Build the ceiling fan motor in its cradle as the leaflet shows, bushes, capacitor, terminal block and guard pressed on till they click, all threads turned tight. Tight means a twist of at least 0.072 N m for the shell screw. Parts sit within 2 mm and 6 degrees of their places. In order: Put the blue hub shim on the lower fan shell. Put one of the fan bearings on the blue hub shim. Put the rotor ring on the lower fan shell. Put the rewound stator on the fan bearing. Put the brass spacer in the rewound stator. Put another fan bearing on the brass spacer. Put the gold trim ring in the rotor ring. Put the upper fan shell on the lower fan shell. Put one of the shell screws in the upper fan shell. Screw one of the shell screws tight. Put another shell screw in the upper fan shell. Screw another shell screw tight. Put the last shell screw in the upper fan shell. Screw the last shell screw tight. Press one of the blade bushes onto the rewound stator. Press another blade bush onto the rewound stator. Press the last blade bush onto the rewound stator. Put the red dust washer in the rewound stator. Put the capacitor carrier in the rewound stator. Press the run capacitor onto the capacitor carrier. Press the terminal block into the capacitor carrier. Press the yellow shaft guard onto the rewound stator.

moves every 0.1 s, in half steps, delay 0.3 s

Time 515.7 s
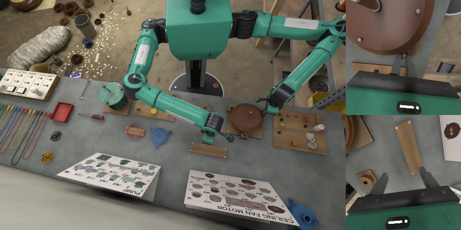C567 R523721309500600499463499407080e440654352 L608742350499600500511500599013e670667416

L496496506500404500500
L494498507500404500500
L496498506500418500495
L498498501500486500500
L501498497499556498500e497494493
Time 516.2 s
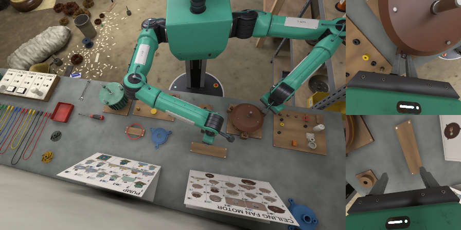C567 R523721309500600499463499407080e440654352 L608741351499600500435500576013e670667417

L501498497499590498497
L500498496500596500500
L500498496500596500500
L498498496498594501500e498496494
L498498496498596501500
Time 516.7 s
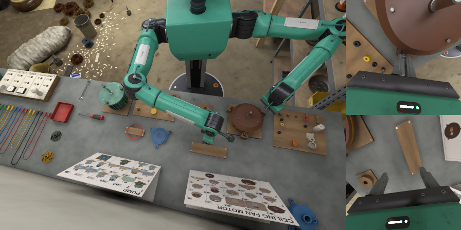C567 R523721309500600499463499407080e440654352 L608742351500600500462500593008e670667416

L497498497500582500504
L498498501500516500500
L498498505500444500500
L499496509500410500500e501496502
L499496507500410500500
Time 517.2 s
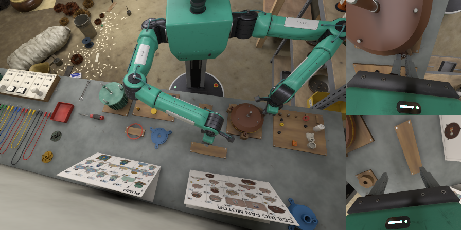C567 R523721309500600499463499407080e440654352 L608742349499600500526500597012e670667416

L498498505499444498500
hold
L498498501500498500500
L498496501
hold
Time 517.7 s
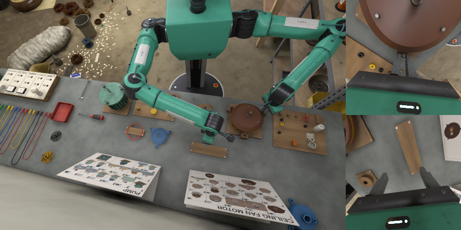C567 R523721309500600499463499407080e440654352 L608742351500600500468500595012e670667416

hold
hold
L499490503
L504484500500498500500
L532484498500484500500
L560488495500470500500
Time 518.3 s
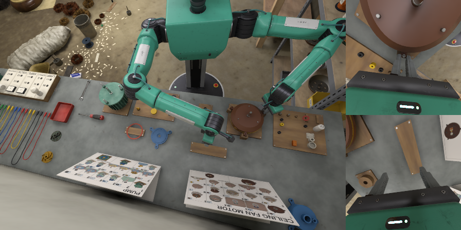C567 R523721309500600499463499407080e440654352 L608741351500600500468500595012e670666416

L574496495500464500500
L576504495499462498505
L575508493499460498500
L575512493500460500500
L573514494500462500500
